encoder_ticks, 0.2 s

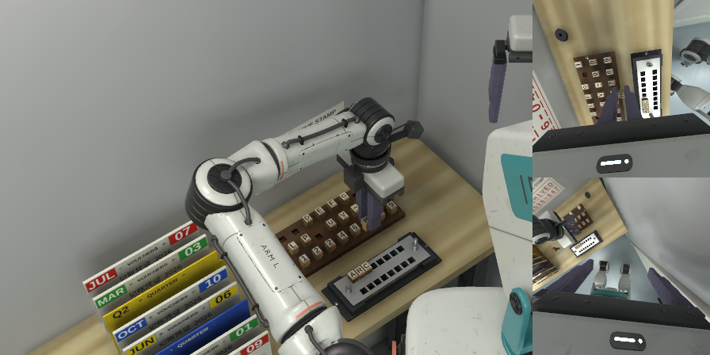R joints 145 0 -119 52 149 -107 46, 440 -32 1188, 0 0 -100, 0 -100 0, 128. L joints 111 41 -116 95 105 -77 -1, 492 219 853, 1 0 -100, -77 -63 -1, 16. Torso joints 268. Camera -490 200 2149, 63 13 -76, 10 -99 -9
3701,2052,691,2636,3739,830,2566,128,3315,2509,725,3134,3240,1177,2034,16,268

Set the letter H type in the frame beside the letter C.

3701,2053,691,2640,3738,832,2567,128,3335,2547,717,3254,3225,1187,2114,0,270
